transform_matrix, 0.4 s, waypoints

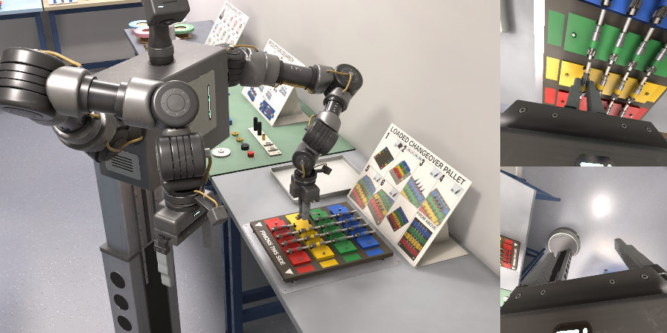R 453 -448 461, 0 0 -100, 0 -100 0, 110. L 320 296 80, 0 0 -100, 79 -61 -1, 13. Base. Camera 977 -1086 1107, -46 74 -49, 85 52 -1
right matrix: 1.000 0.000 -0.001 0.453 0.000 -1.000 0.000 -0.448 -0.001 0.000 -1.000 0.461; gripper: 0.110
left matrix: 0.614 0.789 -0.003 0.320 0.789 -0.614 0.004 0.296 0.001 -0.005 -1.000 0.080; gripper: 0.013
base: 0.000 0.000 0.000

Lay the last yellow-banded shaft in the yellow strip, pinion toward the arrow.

right matrix: 1.000 0.000 0.000 0.452 0.000 -1.000 0.000 -0.446 0.000 0.000 -1.000 0.462
left matrix: 0.628 0.778 0.000 0.319 0.778 -0.628 -0.003 0.294 -0.003 0.002 -1.000 0.063; gripper: 0.007
